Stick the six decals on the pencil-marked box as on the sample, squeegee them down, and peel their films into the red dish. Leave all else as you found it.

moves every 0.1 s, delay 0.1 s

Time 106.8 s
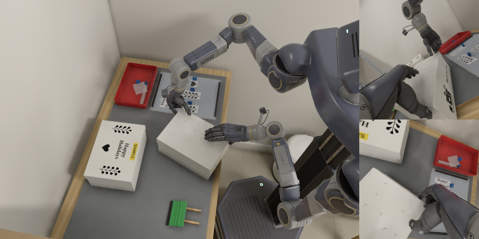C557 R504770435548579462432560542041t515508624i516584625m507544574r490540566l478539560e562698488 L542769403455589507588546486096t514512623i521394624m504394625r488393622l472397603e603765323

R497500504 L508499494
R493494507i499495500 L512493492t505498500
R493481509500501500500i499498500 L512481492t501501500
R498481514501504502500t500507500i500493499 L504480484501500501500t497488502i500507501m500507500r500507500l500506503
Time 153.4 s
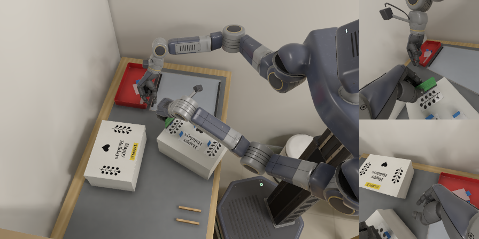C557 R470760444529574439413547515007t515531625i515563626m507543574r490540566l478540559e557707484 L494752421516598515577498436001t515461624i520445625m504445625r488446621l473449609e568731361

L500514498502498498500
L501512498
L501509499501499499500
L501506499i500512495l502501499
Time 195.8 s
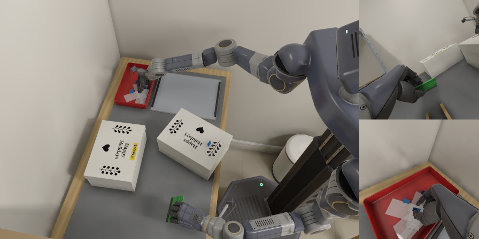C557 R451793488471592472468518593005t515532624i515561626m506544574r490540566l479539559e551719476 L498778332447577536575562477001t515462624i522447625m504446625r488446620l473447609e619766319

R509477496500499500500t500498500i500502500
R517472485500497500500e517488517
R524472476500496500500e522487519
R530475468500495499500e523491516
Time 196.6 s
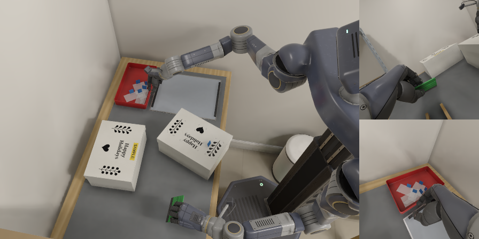C557 R471773467475592470457517588008t515530624i515563626m506544574r490540566l479539559e568710488 L498778332447577536575562477001t515462624i522447625m504446625r488446620l473447609e618766319

R533481463500494499500e511495505
R533482462500494498500e509493505
R533485461501493498500e504493503
R533487460501493499500e503494503 Lt502484494m500504497
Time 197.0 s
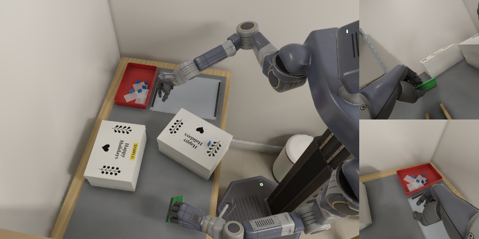C557 R485765451480593469449517584008t515530624i515563626m506544574r490540566l479539559e572708491 L498778332447577536575562477001t515462624i522447625m504446625r488446620l473447609e618766319

R534488460500494499500
R534490461500494499500
R534492460500493499500e494501498
R534494460500493499500e489501496
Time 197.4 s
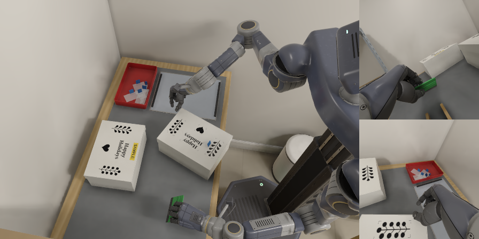C557 R500761433483593468442517579008t515530624i515563626m506544574r490540566l479539559e572708490 L498778332447577536575562477001t515462624i522447625m504446624r488446620l473447609e618766319

R534496460501493498500e483502495
R534498460501493498500e477505490 Li498511495m500503499
R534499460500494499500e474508487
R535500460500494499500e469511481
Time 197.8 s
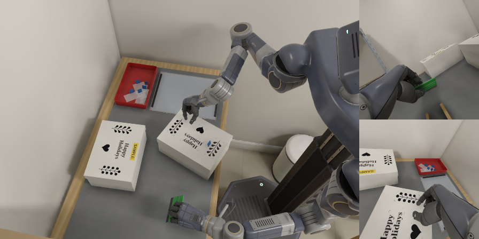C557 R513760418488594467435517574008t515530624i515563626m506544574r490540566l479539559e566709488 L498778332447577536575562477001t515462624i521447625m504446624r488446620l473447609e618766319

R534500461501493499500e465513476
R532499463501494499500e463515472
R527500469500495499500e469514471
R519500478500496499500
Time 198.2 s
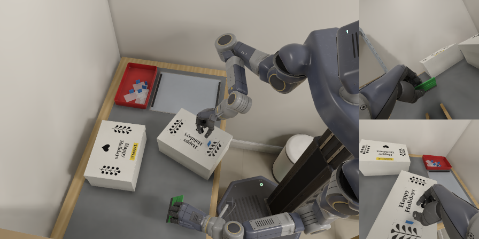C557 R528760400492594467428517568008t515530624i515563626m506544574r490540566l479539559e548716475 L498778332447577536575562477001t515462624i521447625m503446624r489446620l473447609e618766319

R512500487
hold
hold
hold
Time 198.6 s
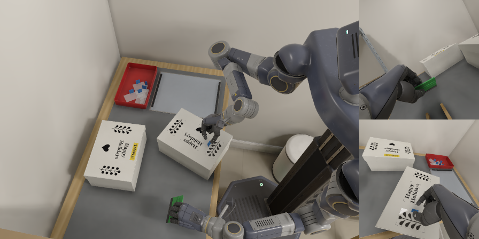C557 R531760397493594467427518566008t515530624i515563626m506544574r490540566l479539559e544718471 L498778332447577536575562477001t515462624i521447625m503446624r489446620l473447609e618766319

hold
hold
R500500499
hold
hold
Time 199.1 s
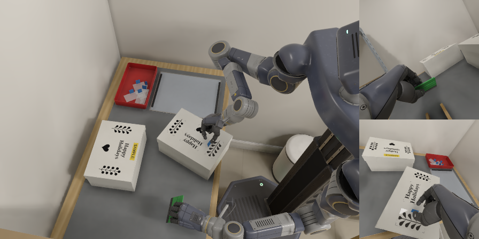C557 R530760397493594467427518566008t515530624i515563626m506544574r490540566l479539559e545718471 L498778332447577536575562477001t515462624i521447625m503446624r489446620l473447609e618766319

hold
R503506500t500502500i500499500
R503512499501500501500
R503514499
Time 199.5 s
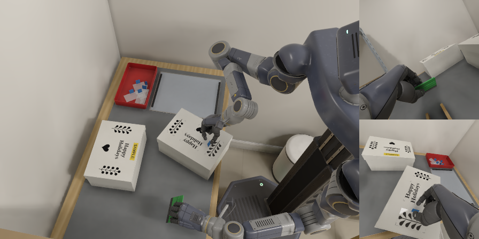C557 R531762397493594467427518566007t515531625i515562626m506544574r490540566l479539559e545718471 L498778332447577536575562477001t515462624i521447625m503446624r489446620l473447609e618766319

R503512499
R503507499
hold
hold
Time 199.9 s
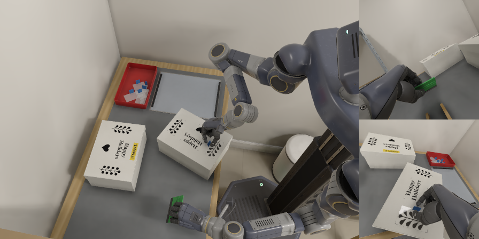C557 R531766397493594468427517566006t515532625i516562626m506544574r490540566l479539559e545720471 L498778332447577536575562477001t515462624i521447625m503446624r489446620l473447609e618766319

R501499500t500504500i500494500
Rt500505500
Rt500505500i501493500
Rt500505500i501493499
Rt500505500
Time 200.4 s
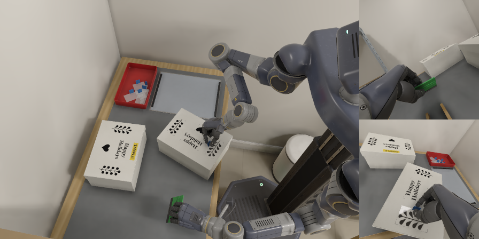C557 R531766397493594468427517566000t515537625i516556626m506544574r490540566l479539559e545720471 L498778332447577536575562477001t515462624i521447625m503446624r489446620l473447609e618766319

Rt500505500
Rt500502499i500498499
R501499500t501504498i501495498m500500498r500500498l500500499
R501498500500500501500m500500497r500500497l500500498
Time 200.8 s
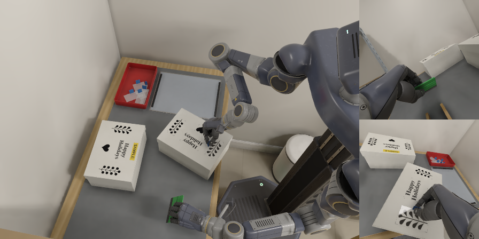C557 R531766397493594468427517566000t515539625i517552625m506544574r490540565l479539559e545720471 L498778332447577536575562477001t515462624i521447625m503446624r489446620l473447609e618766319

R501494499501500503500t501505499i501494499m500500497l500500497
R502490499502500504500t500505499m500500497r500500497e490497490
R503486498503500503500m500500497r500501498l500501498e487497489
R503485498502500502500 Lt501484494m501502499
